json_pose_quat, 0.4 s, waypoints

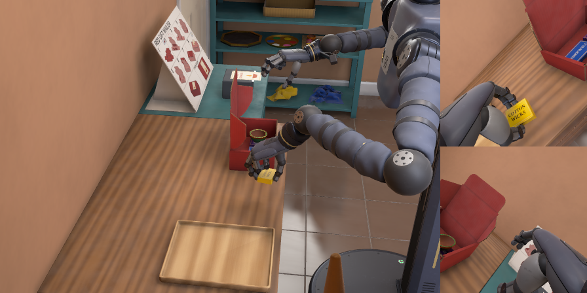R 439 -250 963, 53 21 -82, 76 30 57, 76, tips 15 1 124, 23 92 125, 6 92 125, -10 40 66, -21 39 59. L 427 260 907, -1 0 -100, -98 20 1, 35, tips 15 -21 124, 23 -71 126, 6 -71 125, -10 -42 56, -22 -42 51. Base. Camera 361 1552 1763, 13 -85 -51, -99 -15 0
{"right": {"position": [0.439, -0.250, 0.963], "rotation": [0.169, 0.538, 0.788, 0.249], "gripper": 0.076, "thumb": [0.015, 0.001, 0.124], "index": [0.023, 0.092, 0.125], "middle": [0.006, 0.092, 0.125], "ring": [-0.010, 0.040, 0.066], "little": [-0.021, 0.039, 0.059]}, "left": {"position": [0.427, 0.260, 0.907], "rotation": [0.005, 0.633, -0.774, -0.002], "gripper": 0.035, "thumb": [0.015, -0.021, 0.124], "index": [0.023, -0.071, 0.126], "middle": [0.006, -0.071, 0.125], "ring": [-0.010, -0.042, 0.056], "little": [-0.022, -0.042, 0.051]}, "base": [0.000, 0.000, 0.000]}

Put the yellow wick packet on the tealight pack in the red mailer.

{"right": {"position": [0.440, -0.250, 0.963], "gripper": 0.075, "thumb": [0.015, 0.002, 0.124], "middle": [0.006, 0.092, 0.126], "ring": [-0.010, 0.041, 0.066]}, "left": {"position": [0.428, 0.098, 0.914], "rotation": [0.005, 0.706, -0.709, -0.003], "gripper": 0.020, "thumb": [0.016, -0.036, 0.121], "index": [0.023, -0.064, 0.124], "middle": [0.006, -0.065, 0.123], "ring": [-0.011, -0.042, 0.057], "little": [-0.021, -0.041, 0.051]}}
